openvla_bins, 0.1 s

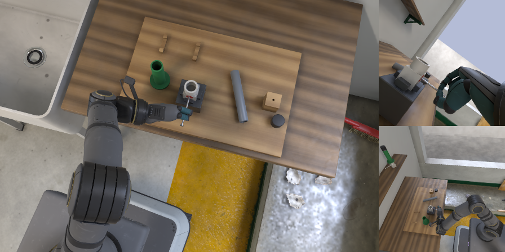R -8 -29 902, 58 11 81, 80 9 -59, 0, tips 15 32 91, 17 43 92, 5 38 53. Base. Camera 961, 0 -23 -97

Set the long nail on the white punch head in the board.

129 125 129 131 117 131 0 128 128 128 128 128 128 128 128 128 128 128 128
